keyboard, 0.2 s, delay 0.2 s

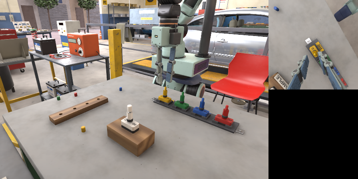R 114 210 605, 0 100 0, 88 0 47, 32. Base. Camera 1201, 0 39 92, 100 1 0

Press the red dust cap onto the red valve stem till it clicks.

> a45 r2 w8 q12
